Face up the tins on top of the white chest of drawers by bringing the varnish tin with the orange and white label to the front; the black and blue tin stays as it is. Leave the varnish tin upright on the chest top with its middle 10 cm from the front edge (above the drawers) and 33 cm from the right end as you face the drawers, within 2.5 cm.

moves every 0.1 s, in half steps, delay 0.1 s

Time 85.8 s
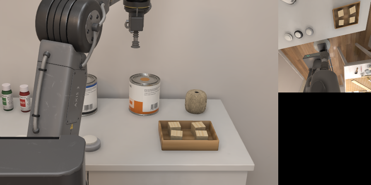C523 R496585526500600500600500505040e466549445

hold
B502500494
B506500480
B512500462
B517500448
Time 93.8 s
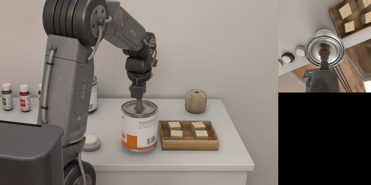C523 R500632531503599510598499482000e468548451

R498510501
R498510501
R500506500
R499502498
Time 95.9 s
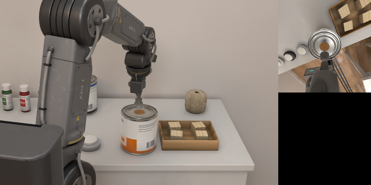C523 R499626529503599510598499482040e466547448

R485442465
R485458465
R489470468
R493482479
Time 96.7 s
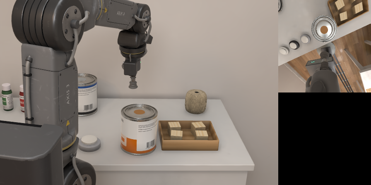C523 R495611519503599510598499481040e458545435

hold
hold
hold
hold
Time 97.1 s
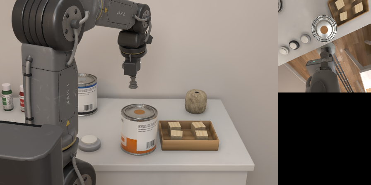C523 R495611519503599510598499482040e458545436

hold
hold
hold
hold
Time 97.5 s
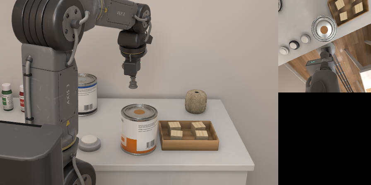C523 R495611519503599510598499482040e458545436

done
